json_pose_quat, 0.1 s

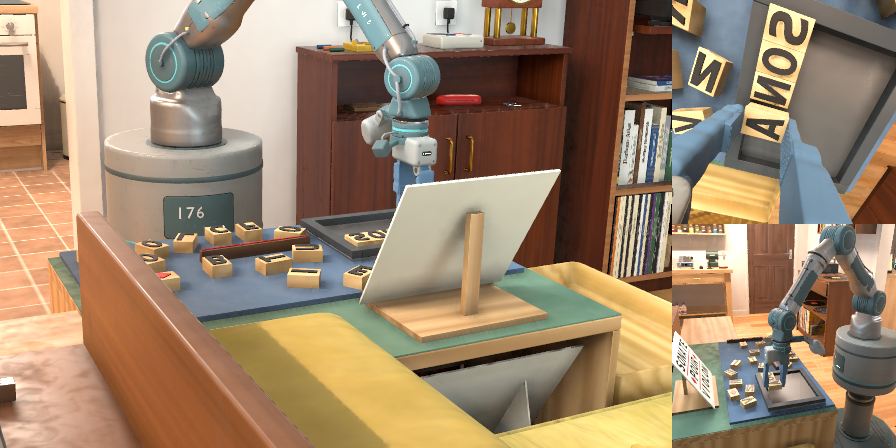R 513 311 61, 0 0 -100, -99 -12 0, 49. Base. Camera 2029 -358 515, -91 32 -28, 33 94 2
{"arm": {"position": [0.513, 0.311, 0.061], "rotation": [0.000, 0.750, -0.662, 0.001], "gripper": 0.049}, "base": [0.000, 0.000, 0.000]}

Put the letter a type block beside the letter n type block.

{"arm": {"position": [0.515, 0.308, 0.044], "rotation": [-0.001, 0.748, -0.664, -0.002], "gripper": 0.041}}
